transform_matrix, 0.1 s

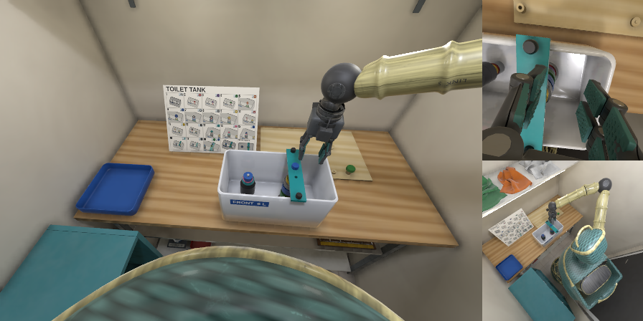R 597 -84 245, 0 2 -100, 0 -100 -2, 49. Base. Camera 125 21 702, 63 17 -75, 26 -97 0
matrix: 1.000 0.002 -0.003 0.597 0.002 -1.000 0.022 -0.084 -0.003 -0.022 -1.000 0.245; gripper: 0.049
base: 0.000 0.000 0.000

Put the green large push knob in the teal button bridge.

matrix: 0.987 -0.162 0.001 0.629 -0.162 -0.987 0.013 -0.126 -0.001 -0.013 -1.000 0.243
